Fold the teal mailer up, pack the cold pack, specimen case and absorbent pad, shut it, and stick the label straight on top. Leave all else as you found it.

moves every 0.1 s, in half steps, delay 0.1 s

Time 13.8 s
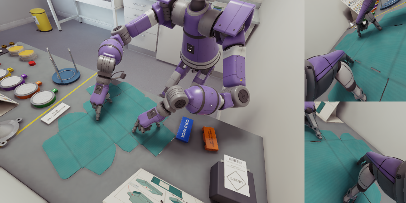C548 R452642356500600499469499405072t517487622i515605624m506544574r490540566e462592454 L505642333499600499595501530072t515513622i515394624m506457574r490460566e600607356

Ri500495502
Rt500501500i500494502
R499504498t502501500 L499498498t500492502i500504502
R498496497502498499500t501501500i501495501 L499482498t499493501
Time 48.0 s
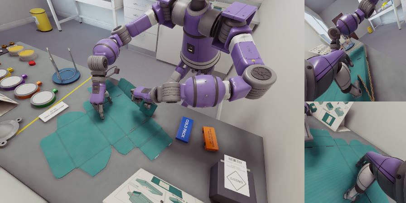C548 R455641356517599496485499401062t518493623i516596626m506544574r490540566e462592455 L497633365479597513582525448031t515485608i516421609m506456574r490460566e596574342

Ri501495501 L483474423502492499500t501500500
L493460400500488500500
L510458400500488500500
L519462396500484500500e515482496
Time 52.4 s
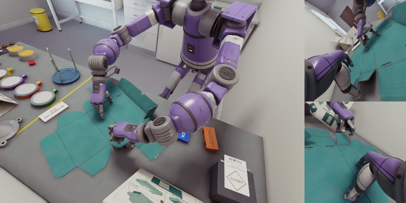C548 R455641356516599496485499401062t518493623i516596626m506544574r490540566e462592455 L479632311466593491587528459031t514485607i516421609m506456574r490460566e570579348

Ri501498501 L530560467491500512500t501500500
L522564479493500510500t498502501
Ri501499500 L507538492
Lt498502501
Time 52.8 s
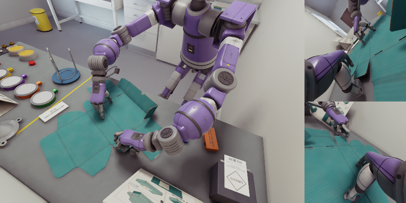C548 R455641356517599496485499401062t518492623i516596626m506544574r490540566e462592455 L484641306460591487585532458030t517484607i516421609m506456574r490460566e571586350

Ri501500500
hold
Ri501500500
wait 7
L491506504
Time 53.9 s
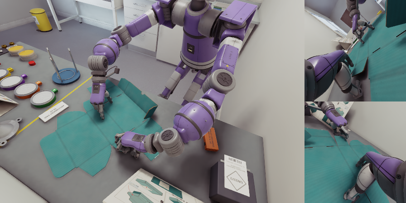C548 R455641356517599496485499401062t518492623i516596626m506544574r490540566e462592455 L484642306460591487585532458031t516485608i516421609m506456574r490460566e571586350

Ri501499500 L482508513
L476508521
L474502522502500496500
L476490521504500495500
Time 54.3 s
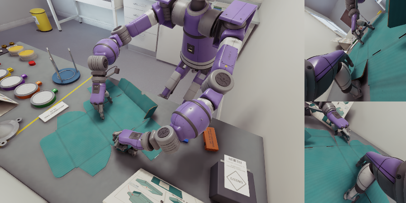C548 R455641356517599496485499401063t518492623i516596626m506544574r490540566e462592455 L480643310461591487585531458031t516485608i516421609m506456574r490460566e570587351

Ri501498501 L476478521505502494500
L476466521507500492500
Ri501497501 L471458524508500494500
L468462527510494493500e491468494
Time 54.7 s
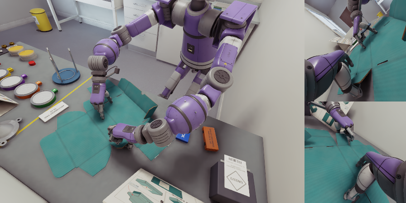C548 R455641356516599496485499401062t518492623i515596626m506544574r490540566e462592455 L476636314465593491587529459032t516486608i516421609m506456574r490460566e568583350

L463470530511490492500e486470498
L460482533513484490500e483478500
L458496534513482490500e479488506
L458508531511480494500t500499499e480494507
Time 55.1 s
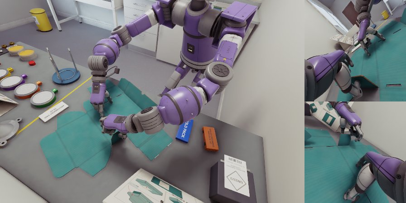C548 R455641356516599496485499401063t518492623i515596626m506544574r490540566e462592455 L468632321471596496592526470032t515486608i516421609m506456574r490460566e565578350

L462518529508478497500
L467528522506476498500
L472534519504474499500
L480536513501478502500
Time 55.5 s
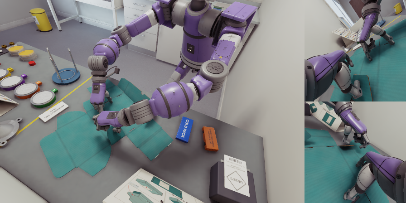C548 R455641356517599496485499401063t518492623i515596626m506544574r490540566e462592455 L461637327474596496596526487031t515485607i516421609m506456574r490460566e562578352

L491530504501486502500
Ri501498500 L515490484500506500500
L543450461497524500500t500500501
L568432444494534499500
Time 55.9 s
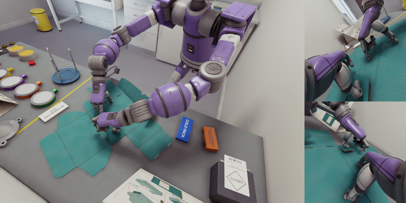C548 R455641356517599496485499401063t518492623i516596626m506544574r490540566e462592455 L463637325473596495596526488031t516485607i516421609m506456574r490460566e562579352

Ri501498501 L582444446494536499500
Ri501497501 L597460455499530498500e557482473
R506522505502498499500 L604476472504522495500e573480471
R517506510502492496500i501497501 L610488483508514491500e582484473
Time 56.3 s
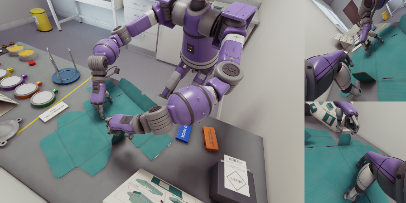C548 R455641356517599496486499401063t518492623i515596626m506544574r490540566e462592455 L483626316474597499591524465031t515485608i516421609m506456574r490460566e576574345

R530492517502484493500 L611498492510510490500e587490480
R540492520500474490500t499498500 L614508499508504491500
R544502519498468487500t497496500i500499500 L615516504507502492500
R535518514498476491500t497496500i499509498 L603530498505500494500
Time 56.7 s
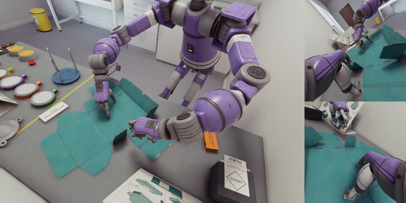C548 R462640360523597500501499400063t517490623i516593627m506544574r490540566e462594457 L506627315480598505591521463031t515485608i516421609m506456574r490460566e596573342

R518526507i499512497 L582540489505500496500
R508524504502498499500i499511497 L559558479
Ri500507497 L538562471
Ri500504498 L517544480500502497500
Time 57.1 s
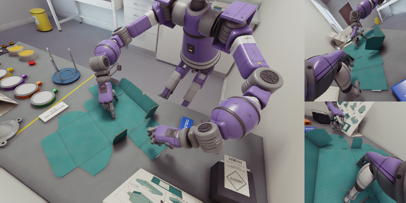C548 R465642360524597501506500400073t514487623i515606624m506544574r490540566e462594457 L520637311481598507591520463031t515485608i516421609m506456574r490460566e603578343

L504518492
hold
hold
L499500498
Rt502501501
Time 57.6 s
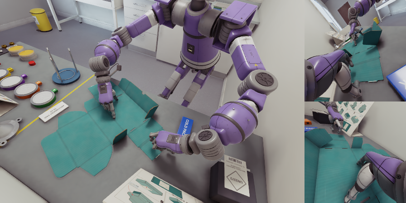C548 R465642360524597501506500400073t514487623i515605624m506544574r490540566e462594456 L521639310482598507591519463031t515485608i516421609m506456574r490460566e601579343

L498512501e497498500
L499532506
L499536508
Rt502501501 L493522510
L488506511
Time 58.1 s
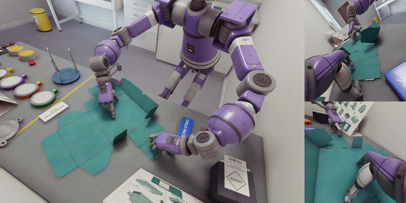C548 R465642360524597501506499400072t515487623i515606624m506544574r490540566e462594457 L520644312482598507591519463031t515485608i516421609m506456574r490460566e601581343

L487504512t500501500
L488504511
Rt502503501 L490504510t502500500
L492496509t502498500
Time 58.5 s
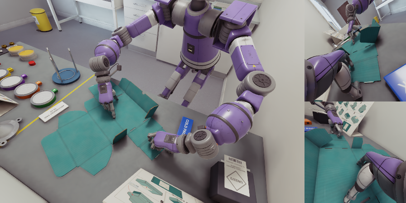C548 R465642361524597501506499400074t515486622i515605624m506544574r490540566e462595457 L519644313482598507591519463033t514487608i516421609m506456574r490460566e601581343

Rt501505502 L492480509t503498500
R501518502 L487460510t503497499
Rt501507502 L480444517
Ri500505498 L472440526t503496498e508468494
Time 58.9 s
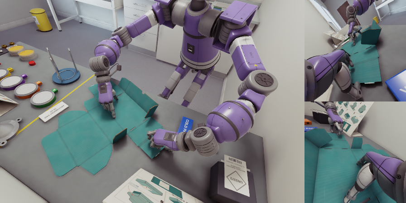C548 R465642361524597500506499400074t515485622i515604624m506544574r490540566e462595457 L518639314482598507591519463034t514488609i516421609m506456574r490460566e603578343

Rt502508503 L464444535t503495498e502468493
Ri500506498 L479470518t503495498
Rt502508503 L517508480t503495498
Rt502508503i500505498 L543548453t502497499
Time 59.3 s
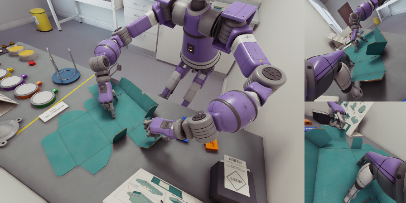C548 R464642361524597500506499400074t515486622i515606624m506544574r490540566e462595457 L514630318482598507591519462030t517484607i516421609m506456574r490460566e603574342

L540576457t499501501
Rt501509503i500501499 L518574481t498503502
Rt501509503 L497548500t498503501
Rt501510503i500501500 L484518512
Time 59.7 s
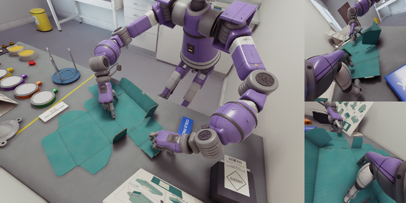C548 R465642361524597501506500400075t516486622i515608623m506544574r490540566e462595457 L521643311482598508591520463030t517484608i516421609m506456574r490460566e601581343

L478504521e499494498
Ri500500499 L478490524
Rt501511503i500499500 L477470522
L478448521
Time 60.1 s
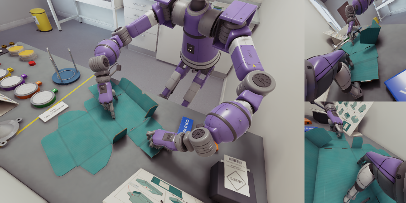C548 R465642361524597502506500400075t516486622i515608622m506544574r490540566e462594457 L517642316482598507591519463031t516485608i516421609m506456574r490460566e601579343

Ri500498501 L477428522
Rt501512503i500497501 L469414528
L459414538e500454493
Rt501513504i500496502 L447418552e490454493
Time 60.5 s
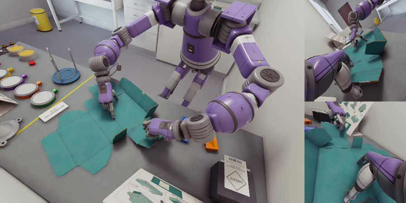C548 R465642361524597502506500400075t515486622i515608622m506544574r490540566e462594456 L511627321482598507591519463032t516486608i516421609m506456574r490460566e603571342

Rt500514504 L441432561t500499500e478460494
Ri499495502 L433450567
L430466570t500499500
Ri500495502 L430486570
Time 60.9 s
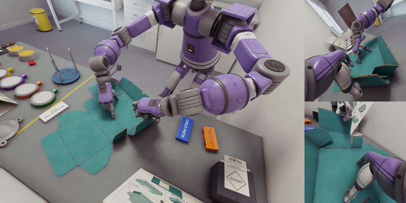C548 R465642361524597501506500400074t515487623i515607623m506544574r490540566e462594457 L499614334482598507591519463031t516485608i516421609m506456574r490460566e597565341

Rt500514504 L433502567e451490501
Ri500495502 L463506538
L516500481
Rt500515504i500494502 L558498437
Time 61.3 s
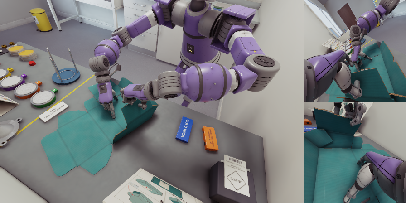C548 R465642361525597501506500400074t516487623i515607623m506544574r490540566e462595457 L489614345482598507591519463031t515485608i516421609m506457574r490460566e592564341

Rt500515503 L571508422
L563508431502498499500t500502502i500498502e544508502
L547494445502494499500e534494502
Ri500494502 L528466461499490498500t499503504i499497505e526478501
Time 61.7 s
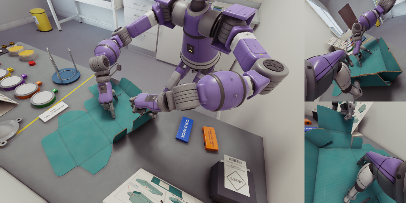C548 R465642361524597501506500400074t515486622i515607623m506544574r490540566e462594457 L502614330482598507591519464033t515486609i515420610m506457574r490460566e601565341

Rt500516504 L512442479498484497500e520466500
L501440492500486497500t500502503e513466500
Rt500517504i500493502 L498468497
hold
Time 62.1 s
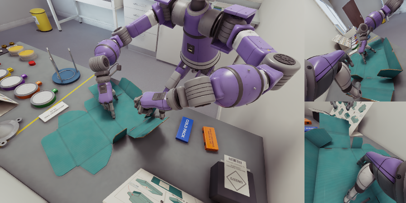C548 R465642361524597501506500400073t515487623i515607623m506544574r490540566e462594457 L505604327483598505594518472037t515489613i515418614m506457574r490460566e604560341

Rt500517504
L499502498
hold
Rt500518504
hold
Ri500493502
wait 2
Ri500492502
R501516502t500521505i500488503 Lt500501502i501498502
R504488505t500522505i500487503 L480508503499494498500t500502503i501497504
